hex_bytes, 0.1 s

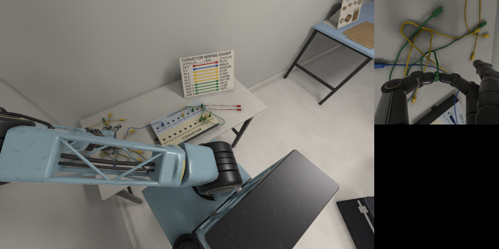R -448 888 434, -4 91 40, -8 -41 91, 7, tips 0 -16 157, 30 94 176, 0 14 160, -30 94 176. Base. Head -37 58. Camera 969, 0 85 53, 100 0 0

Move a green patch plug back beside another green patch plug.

80F83681B80188F6D0FFF800800800800800800800800800800800800800800800800800
